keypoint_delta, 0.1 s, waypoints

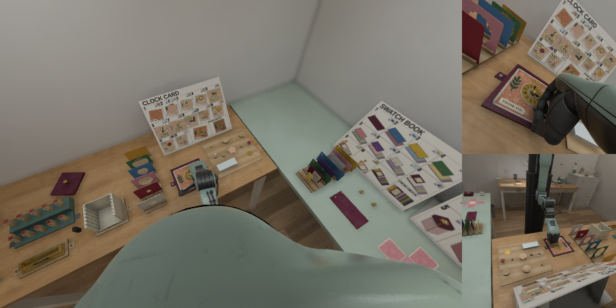R -160 821 398, -1 100 3, -37 -4 93, 0, tips 22 42 129, 25 65 131, 8 54 78, -13 50 69. Base. Camera 832, 0 83 56, 100 0 0

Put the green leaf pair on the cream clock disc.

R500503500t501504498i501497499m500500500r500500501 B500500500
